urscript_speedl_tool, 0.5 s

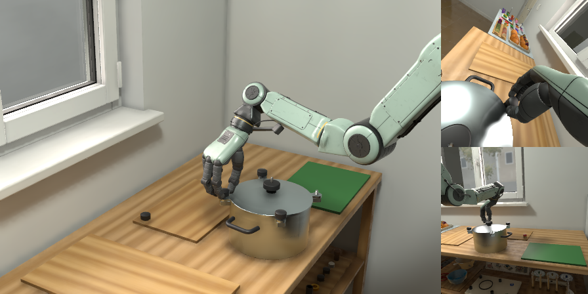R 27 723 1497, 0 100 0, -78 0 -62, 22, tips 20 36 148, 31 76 150, 9 77 150, -13 48 76. Base. Camera 1662, 1 37 93, 100 -2 0

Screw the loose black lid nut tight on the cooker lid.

speedl(in_tool([0.002, 0.000, 0.000, 0.01, 0.00, 1.39]), a=5)
rq_move(240)
set_thumb([0.000, 0.002, 0.000])
set_index([0.000, -0.003, -0.002])
set_middle([0.000, -0.002, 0.000])
set_ring([0.000, 0.001, -0.008])
set_base([0.000, 0.000, 0.000])
